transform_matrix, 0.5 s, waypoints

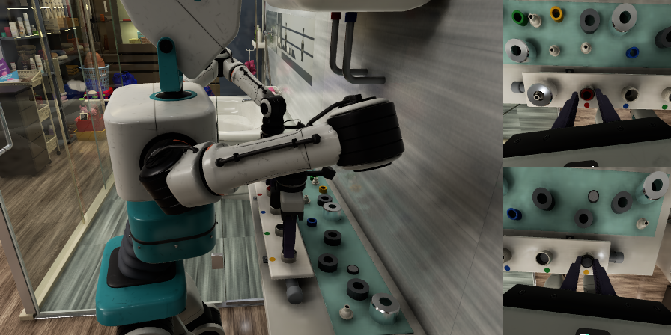R 300 -123 76, 0 0 -100, -27 -96 0, 28. L 360 201 76, 0 0 -100, -1 -100 0, 43. Base. Camera 40 -802 614, 22 88 -41, 97 -25 -1
right matrix: 0.964 -0.267 0.001 0.300 -0.267 -0.964 0.002 -0.123 0.000 -0.002 -1.000 0.076; gripper: 0.028
left matrix: 1.000 -0.007 0.001 0.360 -0.007 -1.000 0.002 0.201 0.001 -0.002 -1.000 0.076; gripper: 0.043
base: 0.000 0.000 0.000

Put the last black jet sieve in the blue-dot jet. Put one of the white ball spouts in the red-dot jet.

right gripper: 0.043
left matrix: 1.000 -0.008 0.001 0.360 -0.008 -1.000 0.001 0.201 0.001 -0.001 -1.000 0.076
